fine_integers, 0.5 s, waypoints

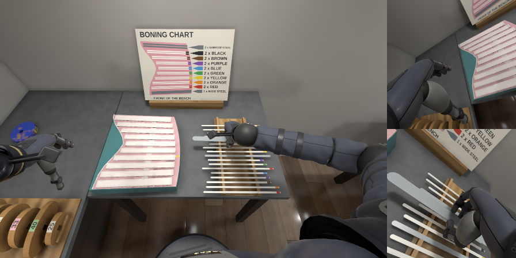R 501 -245 824, 1 1 -100, 98 -21 1, 7, tips 18 31 106, 18 62 108, 7 44 68, -9 41 61, -21 40 55. L 401 269 1033, 0 0 -100, -100 0 0, 96, tips 15 12 123, 21 -106 124, 4 -106 125, -13 -107 122, -28 -104 102. Base. Head -13 53. Camera 122 -16 1468, 58 -13 -80, -22 -98 0
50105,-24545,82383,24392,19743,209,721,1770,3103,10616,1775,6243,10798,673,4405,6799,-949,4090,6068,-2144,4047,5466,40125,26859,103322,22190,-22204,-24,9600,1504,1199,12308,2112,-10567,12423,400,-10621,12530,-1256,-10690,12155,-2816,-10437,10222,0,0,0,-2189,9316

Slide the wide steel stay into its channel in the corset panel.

35054,-15767,81562,23573,20471,-335,0,1774,3440,10425,1881,5868,10659,671,4406,6790,-957,4110,6065,-2101,3962,5513,40111,26857,103347,22195,-22208,-16,9600,1503,1200,12308,2112,-10567,12423,400,-10621,12530,-1256,-10690,12155,-2816,-10437,10222,9,0,-4,-2167,9314
